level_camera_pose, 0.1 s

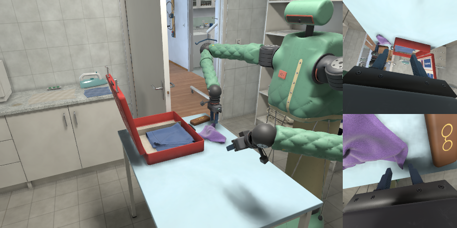R 261 748 1535, 0 100 0, -36 0 93, 45. L 254 579 921, -27 65 71, -93 0 -36, 60. Base. Camera 808, -2 41 91, 100 4 0
R565687634500600500464500593045 L564645480473565571407500464060 B500500500

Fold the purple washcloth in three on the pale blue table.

L564645480473564572407500464060
